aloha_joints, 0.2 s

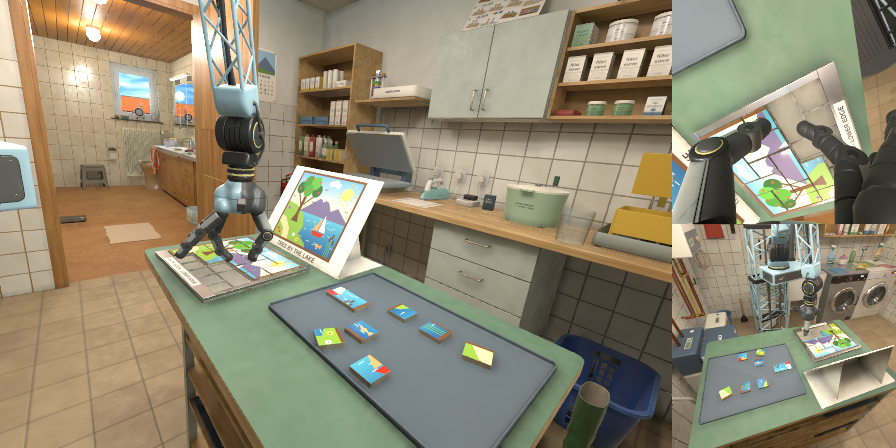R joints 27 38 15 130 -36 15 -115, 523 -113 86, 0 0 -100, -71 70 0, 33, tips 0 -29 176, 30 124 157, 0 27 178, -30 125 157. Torso joints 621. Base. Camera 29 -651 363, 84 48 -26, 51 -86 8
[0.466, 0.664, 0.257, 2.277, -0.636, 0.267, -2.009, 0.22, 0.000, -0.029, 0.176, 0.030, 0.124, 0.157, 0.000, 0.027, 0.178, -0.030, 0.125, 0.157, 0.621, 0.000, 0.000, 0.000]

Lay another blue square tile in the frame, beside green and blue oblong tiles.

[0.582, 0.663, 0.238, 2.263, -0.571, 0.272, -2.030, 0.22, 0.000, -0.029, 0.176, 0.030, 0.124, 0.157, 0.000, 0.028, 0.178, -0.030, 0.124, 0.157, 0.622, 0.000, 0.000, 0.000]
